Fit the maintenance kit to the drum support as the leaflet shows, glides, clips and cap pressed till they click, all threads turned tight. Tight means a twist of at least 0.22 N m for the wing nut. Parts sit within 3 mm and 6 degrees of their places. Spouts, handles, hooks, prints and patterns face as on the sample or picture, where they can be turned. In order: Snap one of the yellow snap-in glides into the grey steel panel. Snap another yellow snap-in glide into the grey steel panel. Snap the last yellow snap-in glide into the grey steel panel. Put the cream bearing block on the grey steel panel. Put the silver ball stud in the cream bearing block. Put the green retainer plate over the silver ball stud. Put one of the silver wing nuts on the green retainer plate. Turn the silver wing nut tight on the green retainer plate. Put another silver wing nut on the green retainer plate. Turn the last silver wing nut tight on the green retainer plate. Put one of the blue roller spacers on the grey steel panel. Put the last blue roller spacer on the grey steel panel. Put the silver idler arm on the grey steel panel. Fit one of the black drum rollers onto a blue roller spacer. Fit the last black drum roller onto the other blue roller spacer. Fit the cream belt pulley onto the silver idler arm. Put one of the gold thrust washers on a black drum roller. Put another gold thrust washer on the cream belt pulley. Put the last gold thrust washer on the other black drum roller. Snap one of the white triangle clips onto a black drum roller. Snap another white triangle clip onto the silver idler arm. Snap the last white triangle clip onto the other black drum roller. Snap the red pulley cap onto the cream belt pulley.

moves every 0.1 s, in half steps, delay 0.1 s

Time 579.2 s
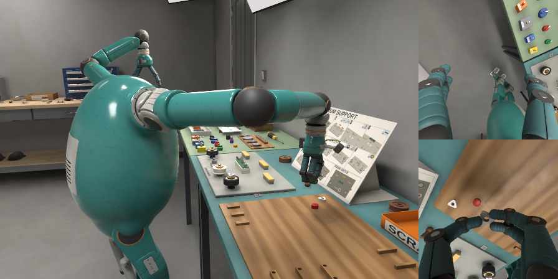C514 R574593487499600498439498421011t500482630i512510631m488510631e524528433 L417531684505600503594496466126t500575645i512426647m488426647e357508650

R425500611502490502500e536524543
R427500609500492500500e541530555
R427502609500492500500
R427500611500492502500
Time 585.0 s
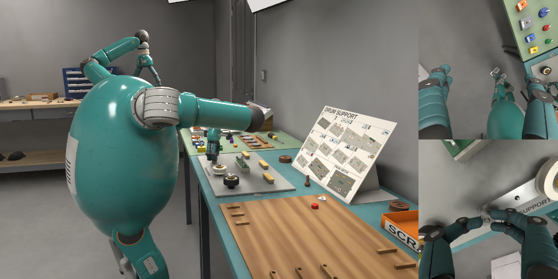C514 R502609596497600501468500405011t500483628i512511630m488511631e534552527 L417531684505600503594497466126t500575645i512426647m488426647e357508650

R500500498t500525483
R500500498t500519489i500484490m500484489
Rt500507497i500499496m500498495
Rt500496501i500509499m500509498
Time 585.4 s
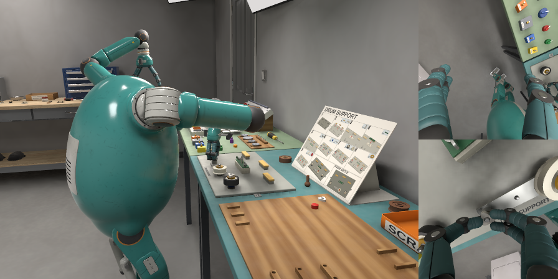C514 R502608596497600501468500405010t500483629i512510631m488510632e534551527 L417531684505600503594496466126t500575645i512426647m488426647e357508650

Rt500495501i500511499m500511498
Rt500493502i500511501m500511500
Rt500495501i500505501m500506501
Rt500499500m500501501
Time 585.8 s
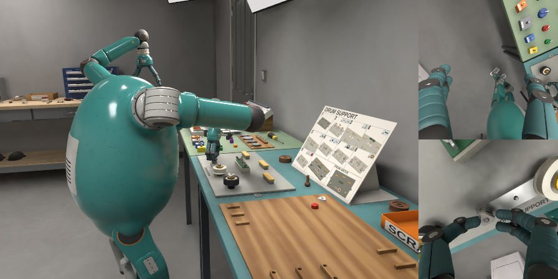C514 R502608596497600501468500405025t500478630i512521630m488520630e534551527 L417531684505600503594496466126t500575645i512426647m488426647e357508650

Rm500499500
Rm500499500
R500500500
hold
R500494500
R502468500
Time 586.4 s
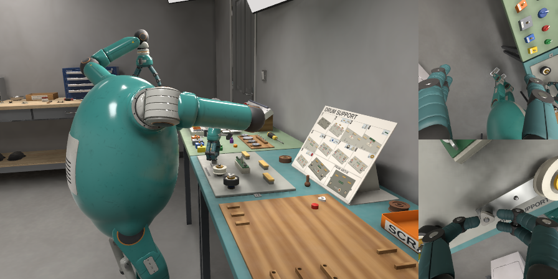C514 R502608596497600501468500405026t500478630i512521631m488521631e534551527 L417531684505600503594496466126t500575645i512426647m488426647e357508650

R507438493
R529426469500494500500
R555434443500486500500
R578462421500482500500
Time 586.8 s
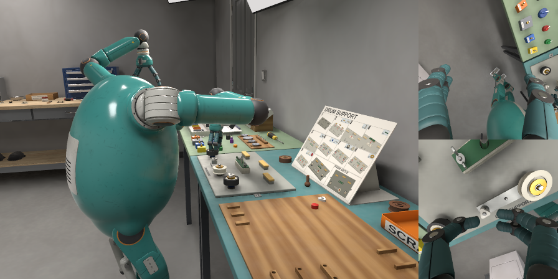C514 R506595592498600501471500404026t500478630i512521631m488521631e536545525 L417531685505600503594496466126t500575645i512426647m488426647e357508650

R588488408498480500500
R592502406498478500500
R592500406500478498500
R592500406500480498500
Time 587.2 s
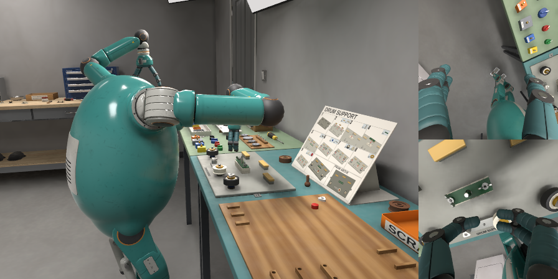C514 R525592572498600500486500401026t500478630i512521631m488521631e544542503 L417531684505600503594496466126t500575645i512426647m488426647e357508650

R592502406498480498500
R592502408498480498500
R592500406498480500500
R592500406500478500500
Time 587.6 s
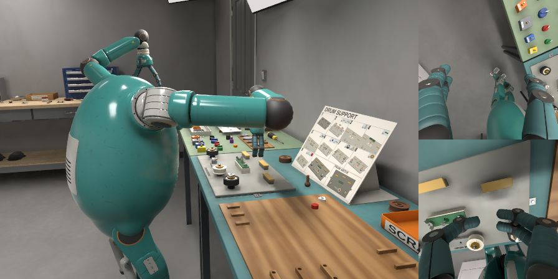C514 R545592552499600500501500400026t500478630i512521631m488521631e546539480 L417531684505600503594496466126t500575645i512426647m488426647e357508650

R594502406500478498500
R592502408498480498500
R592500408498480498500
R592500408500478498500
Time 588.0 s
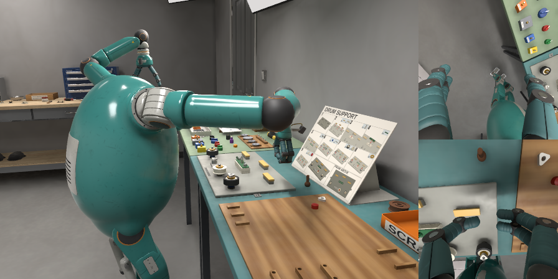C514 R565592531499600499516499401026t500478630i512521631m488521631e542536463 L417531684505600503594496466126t500575645i512426647m488426647e357508650

R592502406500478498500
R590508408498478498500
R587520412498480496500
R563550436500482498500
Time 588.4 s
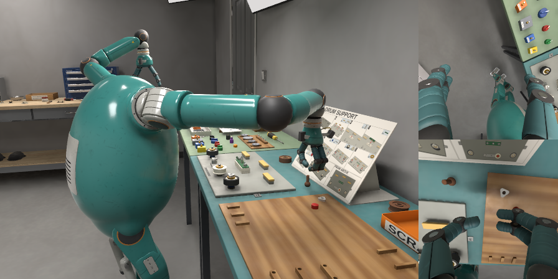C514 R584593511500600498531499405026t500478630i512521631m488521631e539535454 L417531684505600503594496466126t500575645i512426647m488426647e357508650

R537574463500486498500
R515570487
R504548498
R498524502
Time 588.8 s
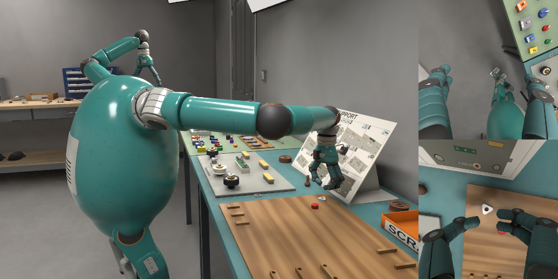C514 R592606504500600498538498408026t500478630i512521631m488521631e538539453 L417531684505600503594496466126t500575645i512426647m488426647e357508650

hold
hold
R500500500
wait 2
R498522500
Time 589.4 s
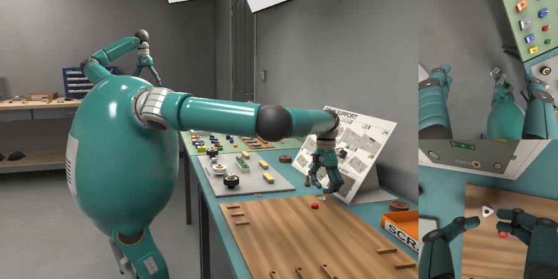C514 R591608504501600498538498408026t500478630i512521631m488521631e538541453 L417531684505600503594496466126t500575645i512426647m488426647e357508650

R498542498498500498500
R498544498
R500528500
R500514500
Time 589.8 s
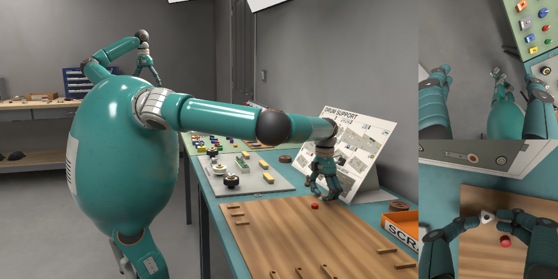C514 R591616504502600497538497408026t500478630i512521631m488521631e538544453 L417531684505600503594496466126t500575645i512426647m488426647e357508650

hold
hold
Rt500504500i500496500m500496500
Rt500505500i500495500m500495500
Ri500495500m500495500
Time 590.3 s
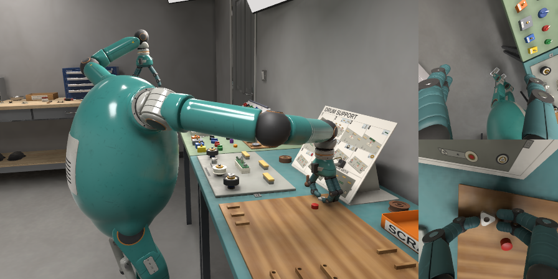C514 R591617503502600497538497408025t500479630i512521631m488520631e538544453 L417531684505600503594496466126t500575645i512426647m488426647e357508650

Rt500503500i500495500m500495500
Rt500503500i500495500m500495500
Ri500495500m500495500
Rt500499500i500495500m500495500
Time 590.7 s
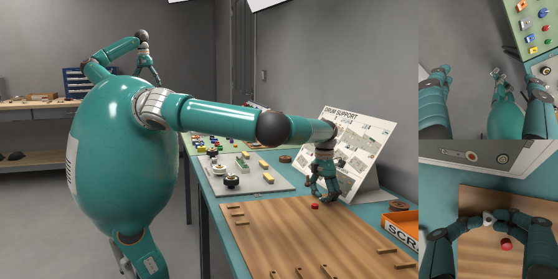C514 R591617504502600497538497408014t500483630i512515631m488514631e538544453 L417531684505600503594496466126t500575645i512426647m488426647e357508650

Ri500494500m500494500
Ri500494499m500494499
Rt500500499i500494499m500494499
Ri500494499m500495499
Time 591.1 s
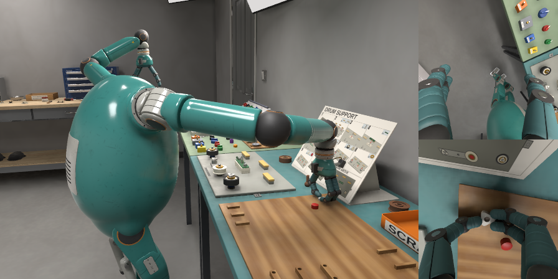C514 R591617503502600497538497408012t500481630i512510632m488509632e538544453 L417531684505600503594496466126t500575645i512426647m488426647e357508650

Rt500505498i500498498m500498498
Rt500508497i500497497m500497497
Rt500507497
Rt500506498m500497498
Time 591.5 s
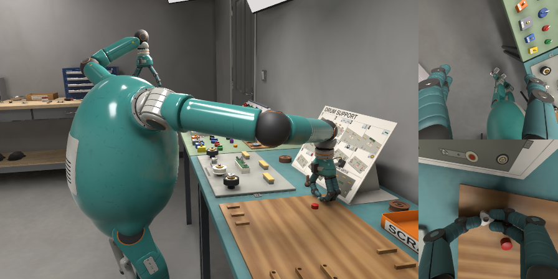C514 R591617504502600497538497408011t500481630i512510632m488509631e538544453 L417531684505600503594496466126t500575645i512426647m488426647e357508650

hold
hold
R500488500
R500470500
R500444500
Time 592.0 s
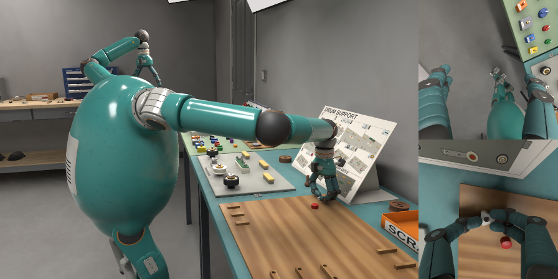C514 R591615504502600497538497408011t500482630i512510632m488509631e538544453 L417531684505600503594496466126t500575645i512426647m488426647e357508650

R498426502500496500500
R488408519500486500500
R471408541500476502500
R450438569500470502500
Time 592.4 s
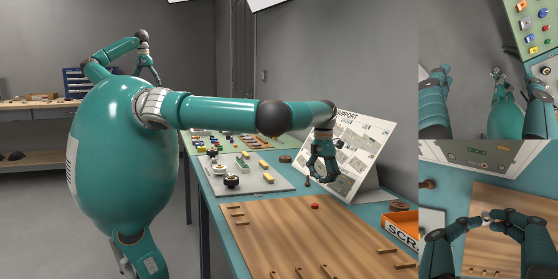C514 R589598506502600498544497410011t500482630i512510632m488509631e538538452 L417531684505600503594496466126t500575645i512426647m488426647e357508650

R432474592500468500500
R425494603500470500500
R423498605500470500500
R423502605500470502500e522508564
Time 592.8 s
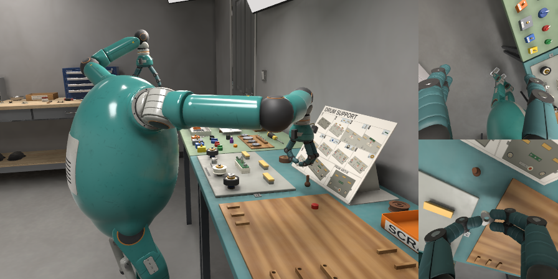C514 R575592526503600498564497423011t500482630i512510632m488509631e540536458 L417531684505600503594496466126t500575645i512426647m488426647e357508650

R425500605500470502500
R423500605500470502500
R423500603500470500500t500506497i500495497m500495497
R425500603500470500500
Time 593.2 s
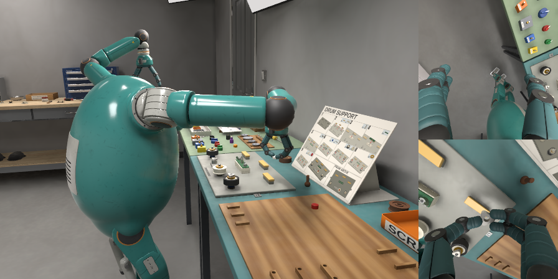C514 R559592549502600498579497439011t500482630i512510632m488509631e545538474 L417531684505600503594496466126t500575645i512426647m488426647e357508650

R425500603502470500500t500507496i500494497
R425500603502470500500
R425500605500470502500
R425500603500470502500
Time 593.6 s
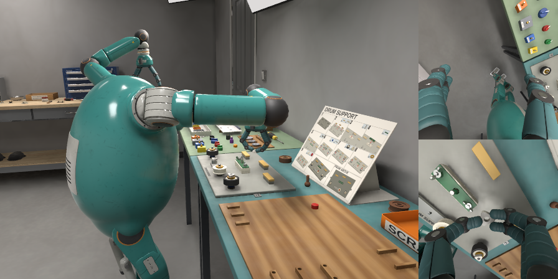C514 R542592571503600499591497459011t500482630i512511632m488509631e546540494 L417531684505600503594496466126t500575645i512426647m488426647e357508650

R423502603500470500500
R425500603502470500500
R425500605502470500500
R425500605502470500500
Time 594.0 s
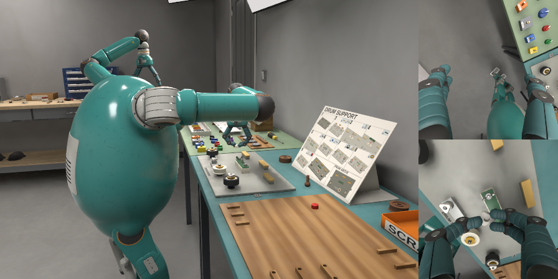C514 R526592594502600499598497480011t500482630i512511632m488509631e540540518 L417531684505600503594497466126t500575645i512426647m488426647e357508650

R425500605500468500500
R425500603500470498500
R426502601502472498500
R433512590502474500500
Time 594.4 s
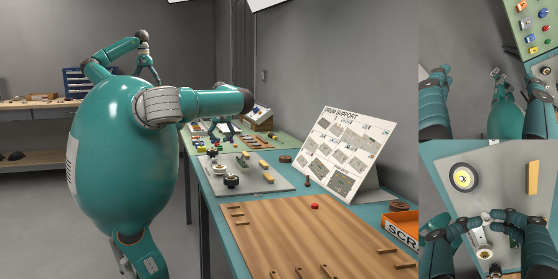C514 R510593616503600499600497503011t500482630i512511632m488509631e527538541 L417531684505600503594497466126t500575645i512426647m488426647e357508650

R448524571502478500500
R471530541502486500500
R489530517
R500522502
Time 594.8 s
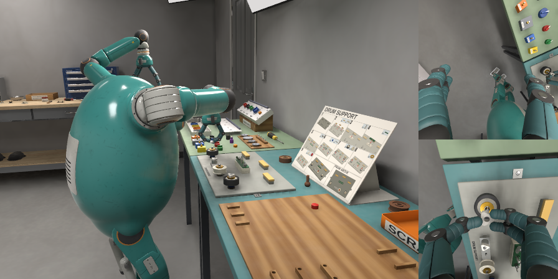C514 R501598629503600500599497516011t500482630i512511632m488509631e511538555 L417531685505600503594496466126t500575645i512426647m488426647e357508650

hold
R500500500
hold
hold
hold
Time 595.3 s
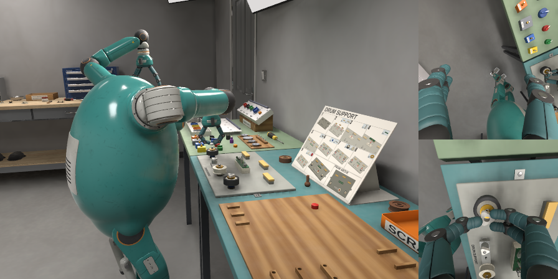C514 R501599629503600500599497516011t500482630i512511632m488509631e511540555 L417531684505600503594496466126t500575645i512426647m488426647e357508650

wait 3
R500502500500496500500
R502508500502492498500
R502512500504492498500
R500512500
R500510500500498500500
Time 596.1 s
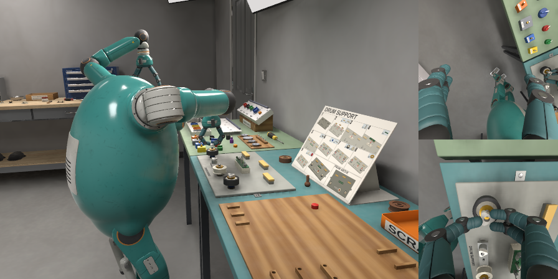C514 R501601629504600502598496520011t500482630i512511632m488509631e512541554 L417531684505600503594496466126t500575645i512426647m488426647e357508650

R500510500
R500510500
R500512500
R500512500
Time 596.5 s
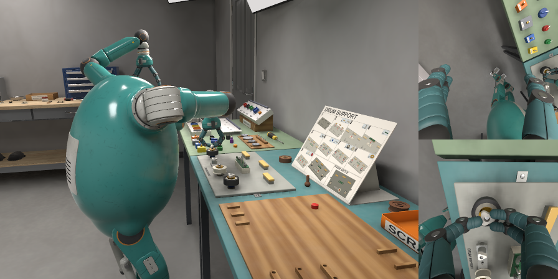C514 R501603629504600502598496521011t500482630i512511632m488509631e511542554 L417531684505600503594496466126t500575645i512426647m488426647e357508650

R500510500
R500512500
R500516500
R500500500
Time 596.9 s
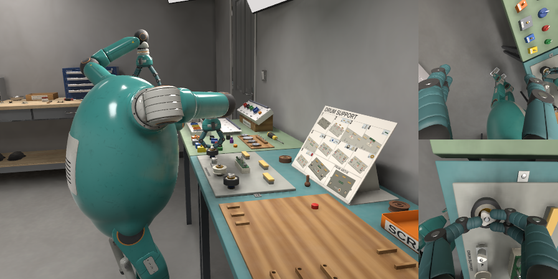C514 R501604629504600502598496521011t500482629i512511631m488509631e511542554 L417531684505600503594496466126t500575645i512426647m488426647e357508650

hold
hold
hold
hold
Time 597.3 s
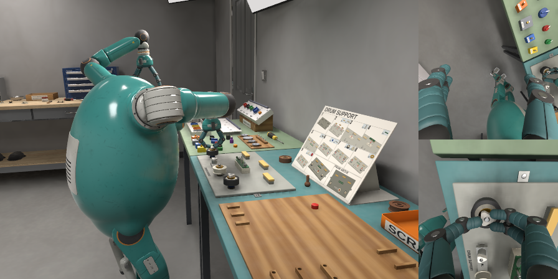C514 R501604629504600502598496521011t500482629i512511631m488510631e511542554 L417531684505600503594496466126t500575645i512426647m488426647e357508650

hold
R500506500t500510495i500492495m500492496
R500512498t500518490i500485491m500486492
R500516500t500525482i500479485m500479486
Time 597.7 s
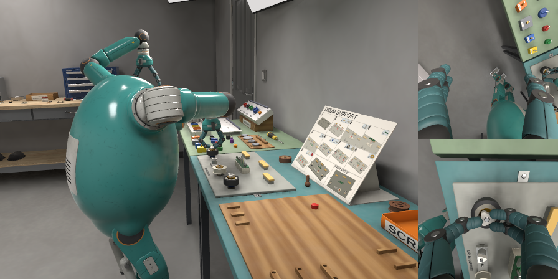C514 R501604629504600502598496521011t500482629i512511631m488510631e511542554 L417531684505600503594496466126t500575645i512426647m488426647e357508650

R500522500t500526481i500478485m500478485
R500526500
R500530500t500526481
R500532498i500477484
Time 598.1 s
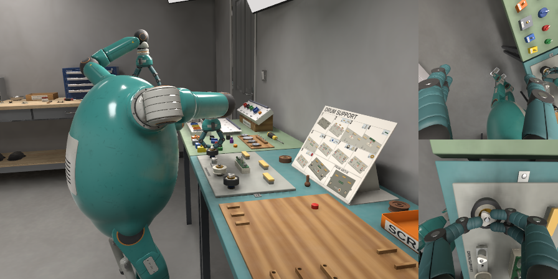C514 R501605629504600503598496521011t500483629i512511631m488510631e511543554 L417531684505600503594496466126t500575645i512426647m488426647e357508650

R500530498
hold
hold
R500522498
R500514498
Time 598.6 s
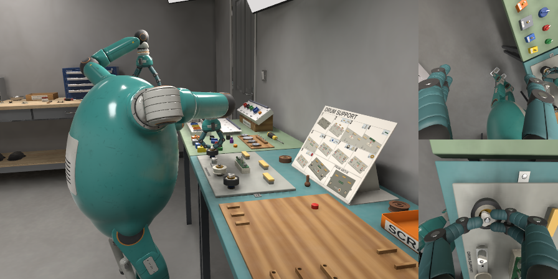C514 R501605629504600503598496521011t500483629i512511631m488510630e511543554 L417531684505600503594497466126t500575645i512426647m488426647e357508650

R500506498
R500500498
R500500498t500520487i500484489m500485489
Rt500507496i500498496m500499496
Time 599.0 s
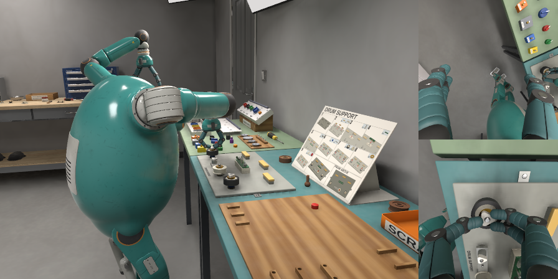C514 R501605629504600502598496521010t500483630i512511632m488510631e511543554 L417531685505600503594496466126t500575645i512426647m488426647e357508650

Rt500496501i500508499m500509499
Rt500494501i500510499m500511499
R504498500t500493502i500510500m500511501
Rt500496500i500505500m500506501
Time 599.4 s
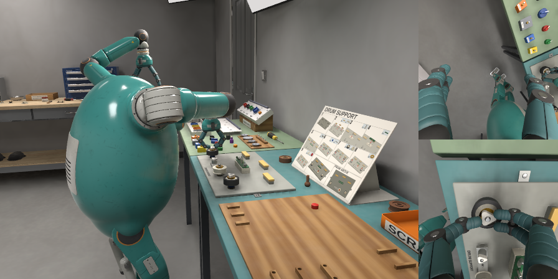C514 R501604629504600502598496521021t500480630i512518630m488518630e511542554 L417531684505600503594496466126t500575645i512426647m488426647e357508649

Rm500501500
R498502500t500500499i500499500
Rt500501500m500499500
Rt500501500
hold
R500496500
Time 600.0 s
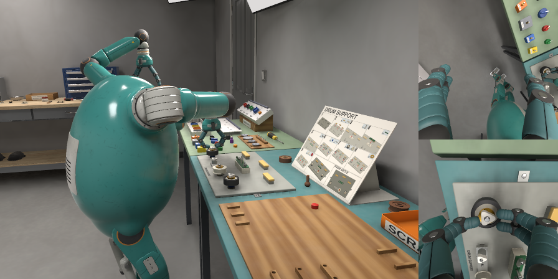C514 R501604629504600502598496521025t500478629i512520630m488521631e511542554 L417531684505600503594496466126t500575645i512426647m488426647e357508650

R502468496
R509440485
R532440449
R551460413500500502500t500499500i500501500m500501500
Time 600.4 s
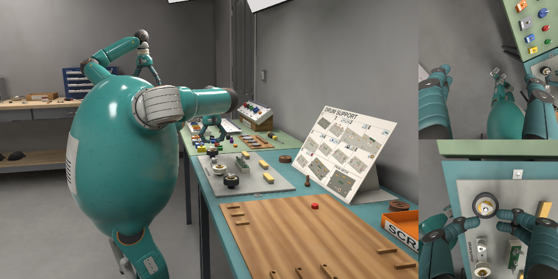C514 R502596627504600502598495521025t500478629i512520630m488520631e514539553 L417531684505600503594496466126t500575645i512426647m488426647e357508650

R565482390
R568494384498500502500
R568500382e573514389
R566502384
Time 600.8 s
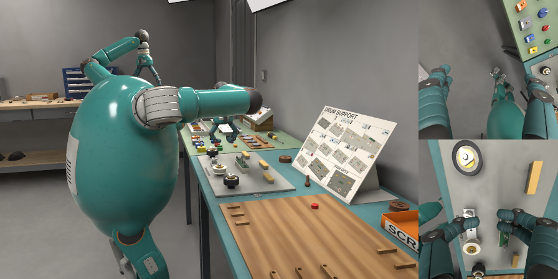C514 R516592603504600503598496521027t500478629i512521631m488521631e532537533 L417531684505600503594496466126t500575645i512426647m488426647e357508650

R566504386
R568502386
R568502386
R568502384496500502500
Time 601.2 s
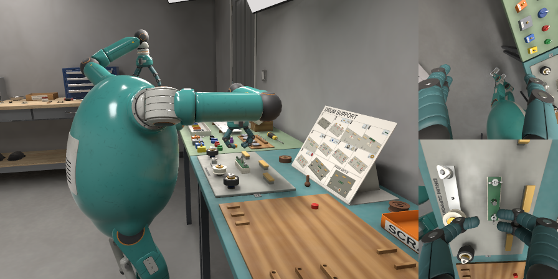C514 R530592579503600503598496521027t500478629i512521631m488521631e544539508 L417531684505600503594496466126t500575645i512426647m488426647e357508650

R566500386
R567500388
R567502388
R568502386
